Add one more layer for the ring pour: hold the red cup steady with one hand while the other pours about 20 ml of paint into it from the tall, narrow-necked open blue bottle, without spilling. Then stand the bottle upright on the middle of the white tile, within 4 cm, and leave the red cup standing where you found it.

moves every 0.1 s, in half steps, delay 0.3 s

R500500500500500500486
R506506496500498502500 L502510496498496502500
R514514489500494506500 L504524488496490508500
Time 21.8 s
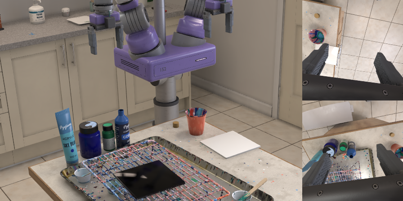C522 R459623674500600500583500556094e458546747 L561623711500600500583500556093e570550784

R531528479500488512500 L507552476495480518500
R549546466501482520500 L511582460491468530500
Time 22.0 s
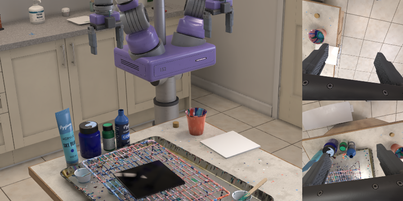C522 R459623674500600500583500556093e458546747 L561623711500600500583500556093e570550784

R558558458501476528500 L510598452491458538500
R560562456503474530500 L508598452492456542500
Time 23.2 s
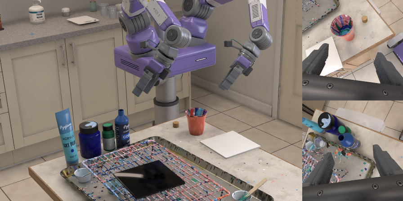C522 R487657652440580498529524593080e487572710 L562669688434569471497536593093e599584767

R490530488523480537500 L481526483518482551500
R486526493523484533500 L481520487516486545500
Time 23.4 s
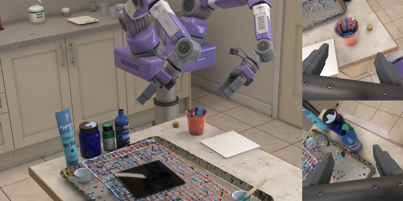C522 R488662649429570498516520597080e494580706 L560674685425557467481528594093e603595765

R486518497519488523500 L484512491513488536500
R490510498511492516500 L490506494509494524500
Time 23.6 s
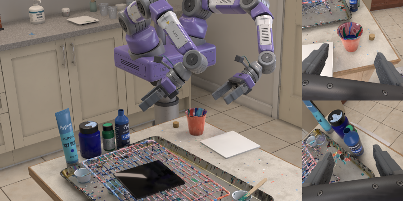C522 R488666647420559497506512599080e500589703 L558678682417543464468517593093e606605764

R494504500504496508500 L496502498504498512500
L498502500
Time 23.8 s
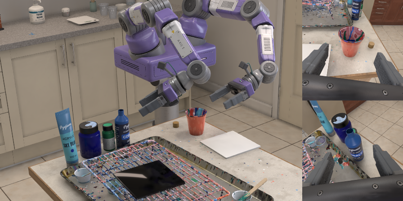C522 R486669647413550498499504600080e504596702 L556680681413532462462506592093e606614764

hold
R500500500500500500500
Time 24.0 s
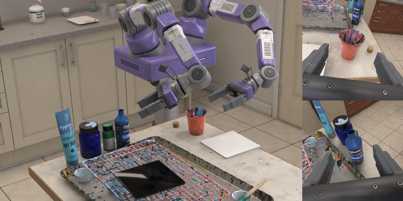C522 R485669647411546497497501600080e506599701 L556680681412526461460500592093e606619763

R500500500500500500497
R494508500 L492508496
R482522499500500500496 L480518489
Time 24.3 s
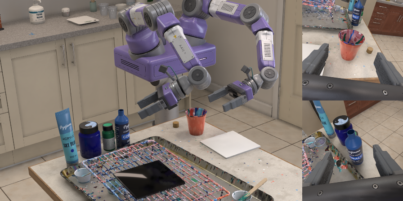C522 R485669647411546497497500600080e506599701 L555680681411526461460499592093e606620763

R464538499 L463530481
R450548498500500500497 L449538474498498498500
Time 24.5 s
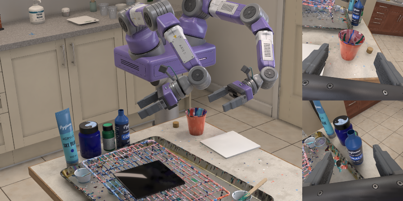C522 R485669647411546497497500600080e506599701 L555680681411526461460500592093e606620763

R440550498 L439538470
R438546498500500500497 L437532470500498500497
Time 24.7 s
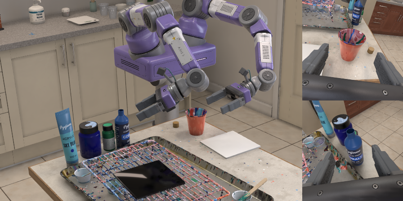C522 R483672647411546497496500600076e505600701 L552683679411526461460500592093e604622762

R442540498 L441524472
R448530498500500500497 L449518476500500500500
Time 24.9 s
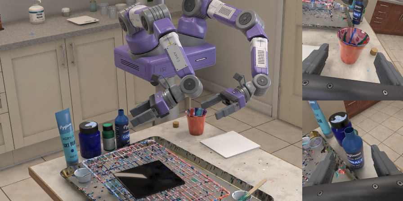C522 R477678646411545497496500600073e503603700 L546687676412526461459501591093e601626760

R458522498 L459514481
R468516499500500500497e478508495 L468510487500500500497
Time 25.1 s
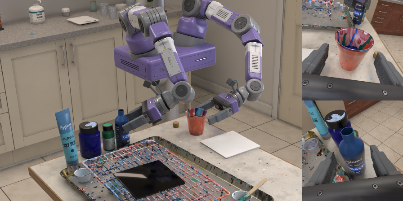C522 R470683646411545497497500600070e500605698 L539690673412526460459500591093e596630757

R480510501 L480506491
R492504500500498500497 L494502494500500500497
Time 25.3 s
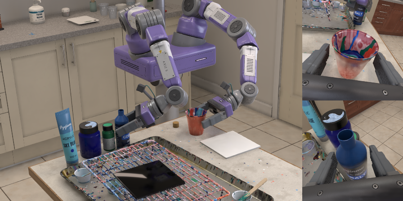C522 R464686646411545497497500600067e498606698 L534692670412526461459500591090e591632754

hold
R500498500500500500497 L500500502500500500497
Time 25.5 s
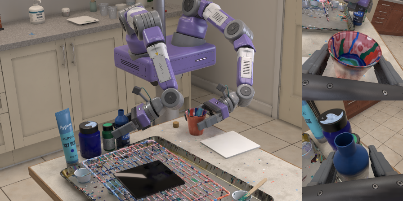C522 R461688646411545497497500600064e496607697 L531693669412526461459500591087e588634753

hold
R500500498500500500497 L500500500500500500497
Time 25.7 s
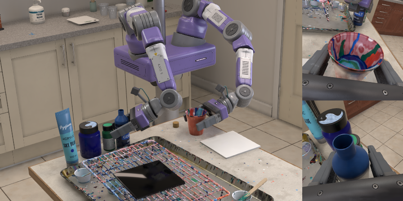C522 R461688646411545496496500600061e495607697 L531693669412526461459500591084e587635753

hold
R500500500500500500497 L500502500500500500497
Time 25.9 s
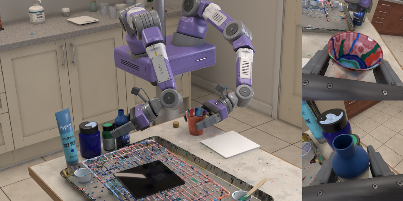C522 R461688646411545497496500600058e495607697 L531693669412526461459500591081e587635753

L500500500
R500500500500500500497 L500500500500500500497
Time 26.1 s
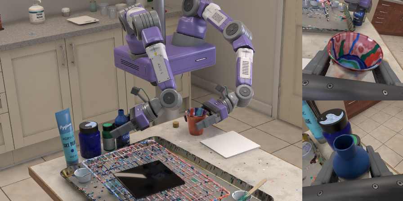C522 R461688646411545497496500600055e495607697 L531693669412526461459500591078e587635753

hold
hold
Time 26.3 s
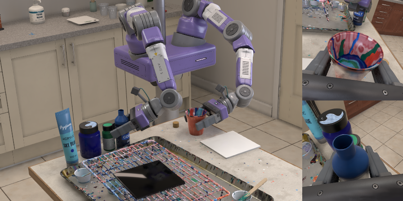C522 R461688646411545497496500600052e495607697 L531693669412526461459500591075e587635753

hold
R502488500500500500496
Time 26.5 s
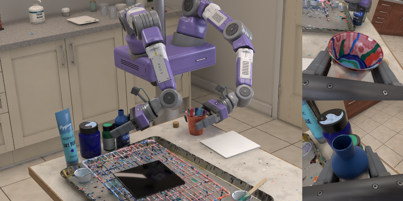C522 R461688646411545497496500600050e495607697 L531693669412526461459500591073e587635753

R506470500
R514442495500496500500
R524422493500488500500
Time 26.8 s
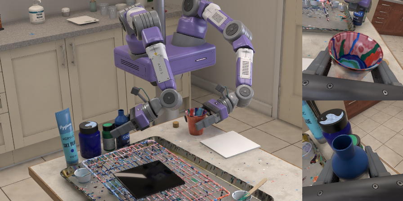C522 R461688646411545497496500600050e495607697 L531693669412526461459500591073e587635753

R536418489500470500500
R543426484500456500500
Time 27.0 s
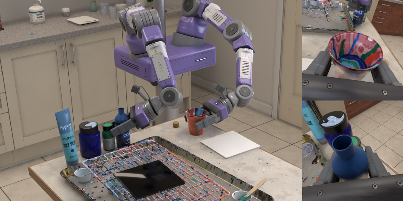C522 R461685646411545496496500600050e495605697 L531693669412526461459500591073e587635753

R545440484500450500500
R545450484500450500500
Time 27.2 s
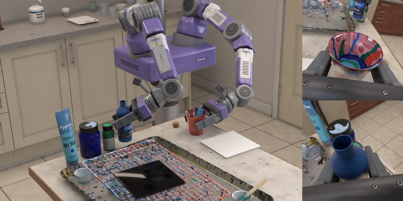C522 R463677645411545493492500600050e495598699 L531693669412526461459500591073e587635753

R548458488500448500500e489438532
R550464490500448500500
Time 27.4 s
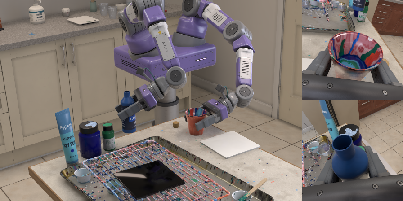C522 R468669643414545478475500597050e496588702 L531693669412526461459500591073e587635753

R550468494500450500500
R550470496500450500500
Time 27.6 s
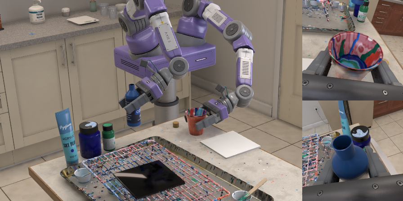C522 R473663642419545462457500590050e496580706 L531693669412526461459500591073e587635753

R550474498502448500500
R550478502502448500500
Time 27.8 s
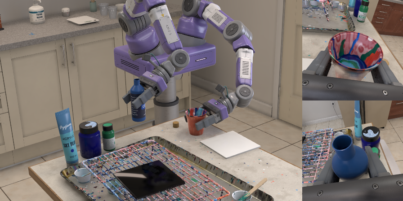C522 R478659641428545447440500580050e494573710 L531693669412526461459500591073e587635753

R552480506502448502500
R554484510504450504500
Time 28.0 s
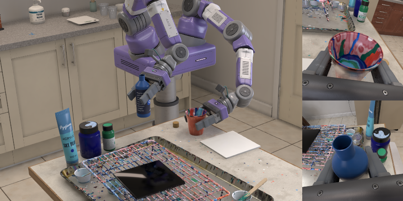C522 R484656640440545434426500567050e493568713 L531693669412526461460500591073e587635753

R553488514506450504500
R551490518508448504500
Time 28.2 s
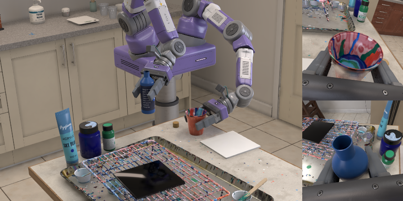C522 R489654640454546424414499552050e490564716 L531693669412526461459500591073e587635753

R549496524510450504500
R551500528512450506500
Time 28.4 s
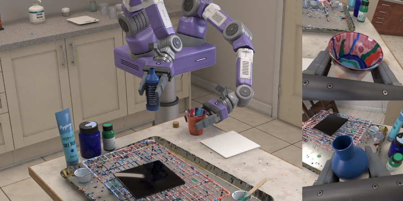C522 R495652641468546417406497534050e488561719 L531693669412526461459500591073e587635753

R549506532514450505500
R547510536514452505500
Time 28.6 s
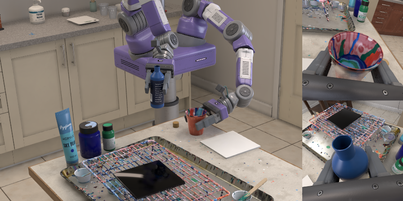C522 R501651643484548414401495515050e484558722 L531693669412526461460500591073e587635753

R544516542516454505500e464494509
R542520546518458505500e446504502
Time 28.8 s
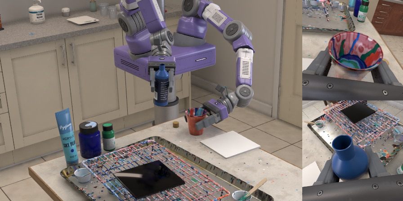C522 R506651646499552415400493496050e481556724 L531693669412526461459500591073e587635753

R538528553522458505500e438512496
R536536561526458507500e452514496
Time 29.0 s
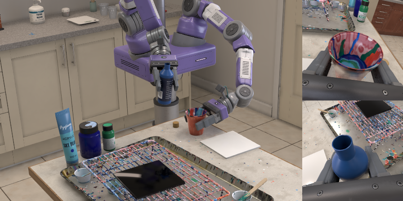C522 R512652650514557419403492478050e477554726 L531693669412526461459500591073e587635753

R535548573530462511500e476512491
R531560583534466513500e501512486
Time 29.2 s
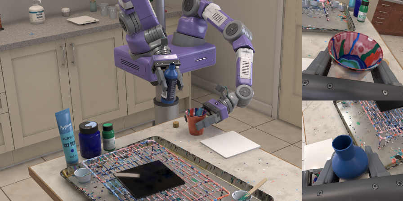C522 R516655656525563426408492462050e472555726 L531693669412526461459500591073e587635753

R523564575535476517500e531508483
R514560560531490521500e559504484
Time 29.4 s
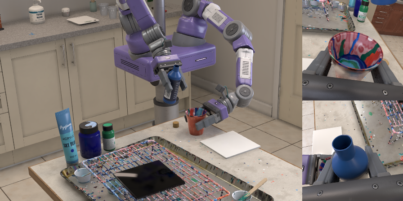C522 R520658662534570437415494447050e467556726 L531693669412526461459500591073e587635753

R508556550527496521500e586498491
R501548540525498521500e606494504
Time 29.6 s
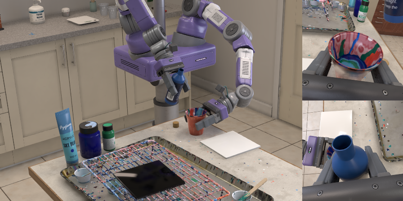C522 R524665671537579451423497436050e466557724 L531693669412526461459500591073e587635753

R499528520519500517500
R498520510514500511500
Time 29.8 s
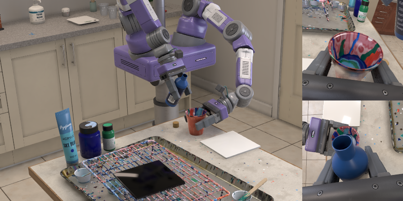C522 R525672678533587463426499433050e472558722 L531693669412526461459500591073e587635753

R498514504510500512500
R498510500511500514500e624516539
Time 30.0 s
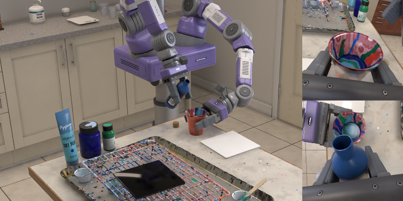C522 R526678682527592472427500432050e483558722 L531693669412526461459500591073e587635753

R496510502513500516500e615526538
R494514506523500523500
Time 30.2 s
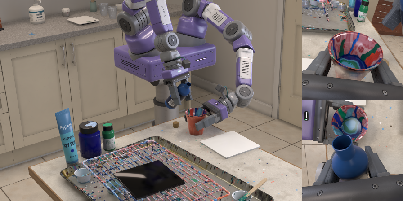C522 R526680683523595477427501432050e496557725 L531693669412526461459500591073e587635753

R488518508531500531500
R486514511533500535500
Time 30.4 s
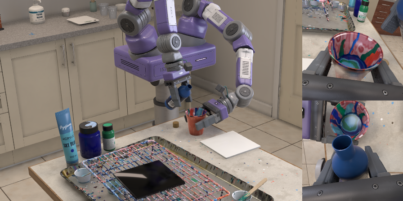C522 R526681684519596481427501431050e509558729 L531693669412526461459500591073e587635753

R488508512531502531500
R490502510523502523500
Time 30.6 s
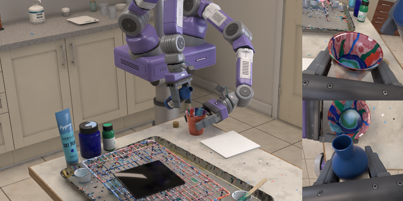C522 R525682684512599489427501431050e522563733 L531693669412526461459500591073e587635753

R494498506515500513500
R498498502508500506500
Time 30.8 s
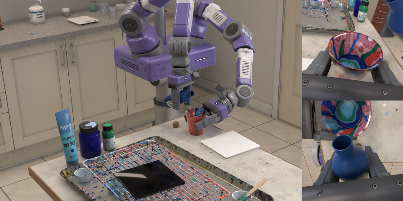C522 R524684685498600501427500431050e533571735 L531693669412526461460500591073e587635753

hold
hold
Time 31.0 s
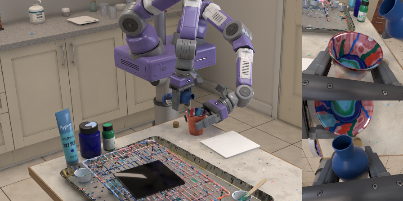C522 R523684686489599510427499432050e538577736 L531693669412526461459500591073e587635753

hold
hold
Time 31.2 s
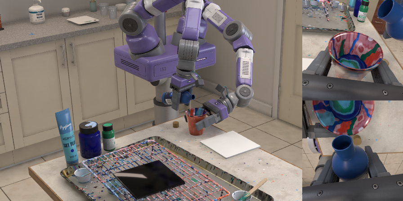C522 R523684687486598513427499432050e538578735 L531693669412526461459500591073e587635753

hold
hold
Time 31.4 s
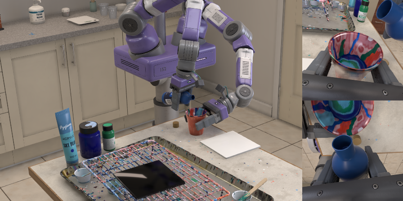C522 R523684686486598514427499432050e538578735 L531693669412526461459500591073e587635753

hold
hold
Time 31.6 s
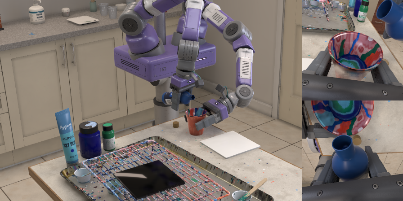C522 R523684686487598514427499432050e538578735 L531693669412526461459500591073e587635753

hold
R498498504508500506500
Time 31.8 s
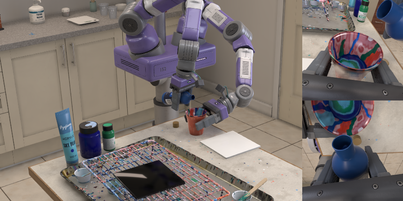C522 R523684686487598514427500432050e538578735 L531693669412526461459500591073e587635753

R496496506514500511500
R494494504519500515500
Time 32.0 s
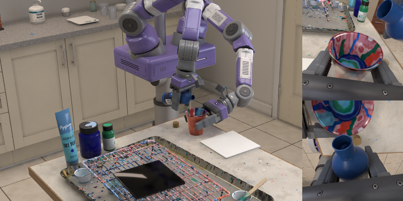C522 R523684686487598514427500432050e538578735 L531693669412526461459500591073e587635753

R496494504517500515500
R498496502510500510500
